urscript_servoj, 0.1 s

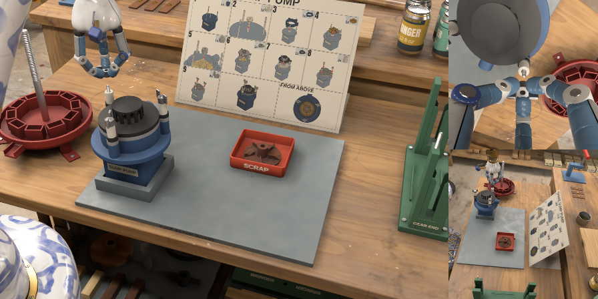R joints 37 26 53 99 -23 66 -66, 508 27 1041, 2 0 -100, 3 100 0, 11, tips 0 -13 146, 11 6 145, -13 7 146. Torso joints 537. Base. Camera -247 -452 1530, 75 24 -62, 31 -95 1
servoj([0.6462, 0.4563, 0.9278, 1.7244, -0.4041, 1.1472, -1.1438])
rq_move(236)
set_thumb([0.000, -0.013, 0.146])
set_index([0.011, 0.006, 0.145])
set_middle([-0.013, 0.007, 0.146])
set_torso([0.537])
set_base([0.000, 0.000, 0.0000])

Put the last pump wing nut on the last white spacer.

servoj([0.6440, 0.4651, 0.9271, 1.7158, -0.4027, 1.1612, -1.1501])
rq_move(255)
set_thumb([0.000, -0.004, 0.141])
set_index([0.000, 0.000, 0.139])
set_middle([0.000, -0.001, 0.139])
set_base([0.000, 0.000, -0.0001])
